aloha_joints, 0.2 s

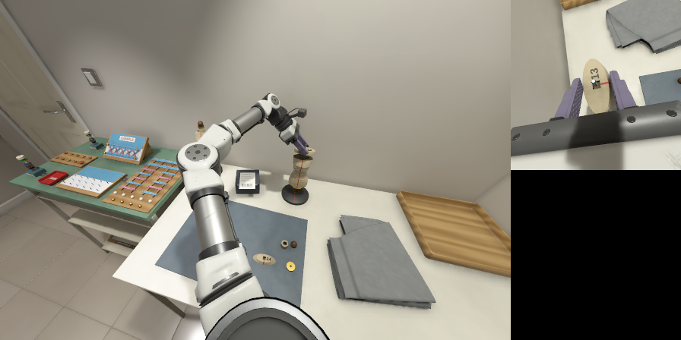R joints -38 102 92 64 36 79 73, 859 -95 279, -9 -70 -71, -99 12 0, 41. Torso joints 655. Base. Head 9 40. Camera 254 13 656, 75 12 -65, 15 -99 0
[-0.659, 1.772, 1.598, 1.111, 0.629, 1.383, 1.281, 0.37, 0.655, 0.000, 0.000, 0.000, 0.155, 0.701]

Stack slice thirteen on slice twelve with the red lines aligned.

[-0.665, 1.752, 1.612, 1.128, 0.639, 1.360, 1.293, 0.28, 0.656, 0.000, 0.000, 0.000, 0.155, 0.701]
